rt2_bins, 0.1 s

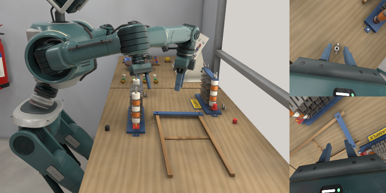R 502 -110 155, -12 4 -99, 34 94 0, 42. L 378 190 51, 25 -43 -87, -87 -50 0, 38. Base. Camera 338 -1173 490, 3 94 -34, 100 -2 1

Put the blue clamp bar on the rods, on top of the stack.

0 131 135 113 126 122 141 157 128 128 128 128 128 128 168 128 128 128
